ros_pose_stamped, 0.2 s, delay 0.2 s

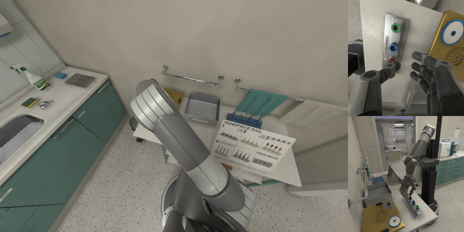R 491 473 163, 11 -1 -99, 98 19 10, 28, tips 0 -27 176, 30 23 178, 0 25 178, -30 23 178. Base. Camera 8 180 903, 54 19 -82, 33 -95 0
pose: {position: {x: 0.4912, y: 0.4734, z: 0.1627}, orientation: {x: 0.635, y: 0.771, z: 0.030, w: 0.046}}
gripper: {position: 0.0281}
thumb: {thumb_x: 0.0000, thumb_y: -0.0265, thumb_z: 0.1757}
index: {index_x: 0.0303, index_y: 0.0235, index_z: 0.1778}
middle: {middle_x: 0.0000, middle_y: 0.0249, middle_z: 0.1781}
ring: {ring_x: -0.0303, ring_y: 0.0233, ring_z: 0.1780}
base: {forward: 0.0000, left: 0.0000, turn_left: 0.000}

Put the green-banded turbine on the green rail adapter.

pose: {position: {x: 0.5415, y: 0.3752, z: 0.1937}, orientation: {x: 0.559, y: 0.825, z: 0.010, w: 0.078}}
gripper: {position: 0.0272}
thumb: {thumb_x: 0.0000, thumb_y: -0.0262, thumb_z: 0.1758}
index: {index_x: 0.0303, index_y: 0.0231, index_z: 0.1779}
middle: {middle_x: 0.0000, middle_y: 0.0250, middle_z: 0.1782}
ring: {ring_x: -0.0303, ring_y: 0.0239, ring_z: 0.1779}
base: {forward: -0.0001, left: 0.0000, turn_left: 0.000}
